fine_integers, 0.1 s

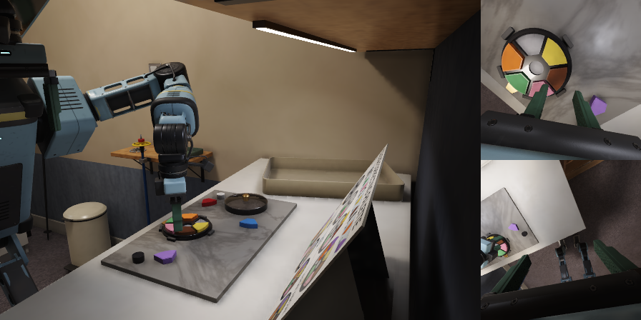R 464 27 1119, 0 0 -100, 0 -100 0, 110. L 441 344 840, 0 1 -100, 78 -62 0, 44. Base. Camera 1040 -140 1200, -61 75 -26, 78 63 -1
46378,2726,111921,31411,-11,4,11000,44104,34378,84028,-28271,-13610,-94,4377,0,0,0

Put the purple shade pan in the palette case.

46361,2720,111934,31420,-8,7,11000,47174,29468,83873,-27556,-15169,-161,4377,-30,9,-1
